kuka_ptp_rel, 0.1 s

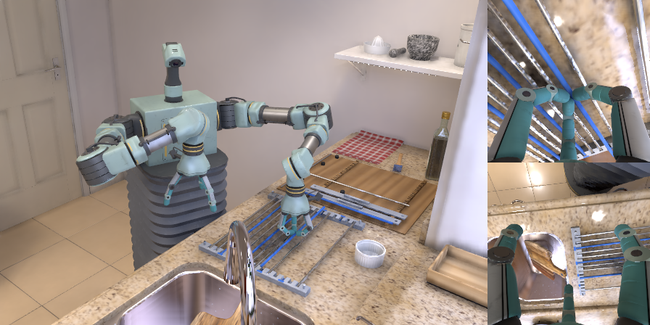R joints 96 28 -70 110 -130 140 134, 428 -108 439, -1 0 -100, 22 97 0, 142, tips 0 -82 147, 71 41 147, -71 41 147. L joints 102 34 -113 96 -110 87 59, 537 196 278, 5 2 -100, 90 43 5, 3, tips 0 15 132, 6 -4 133, -6 -4 132. Torso joints 370. Base. Camera 1557 -613 1128, -78 47 -42, 50 86 2

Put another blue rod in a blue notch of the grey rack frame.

L: PTP_REL {A1 -0.26, A2 -0.02, A3 -0.02, A4 0.05, A5 -0.17, A6 -0.21, A7 0.24}
L: GRIP(0.0)
